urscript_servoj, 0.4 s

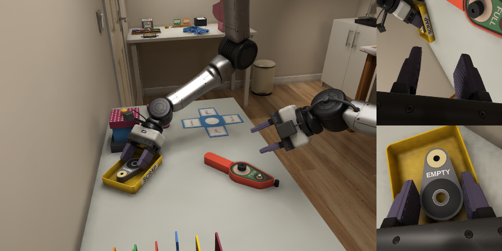R joints -26 4 18 91 69 -27 110, 319 -356 35, 82 12 -57, 14 -99 0, 54. L joints 28 29 -114 118 -34 -45 -50, 145 -44 145, 30 -77 -57, 20 63 -75, 44. Torso joints 653. Base. Camera 703 209 519, -65 -58 -49, -65 76 -3
servoj([-0.4473, 0.0784, 0.3169, 1.5893, 1.2038, -0.4775, 1.9223]) # right
rq_move(107) # right
servoj([0.4899, 0.5065, -1.9871, 2.0557, -0.5877, -0.7819, -0.8708]) # left
rq_move(135) # left
set_torso([0.653])
set_base([0.000, 0.000, 0.0000])

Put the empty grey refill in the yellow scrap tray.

servoj([-0.4453, 0.0794, 0.3158, 1.5831, 1.2089, -0.4749, 1.9158]) # right
rq_move(67) # right
servoj([0.4903, 0.5065, -1.9870, 2.0555, -0.5869, -0.7803, -0.8700]) # left
set_base([0.000, 0.000, -0.0002])
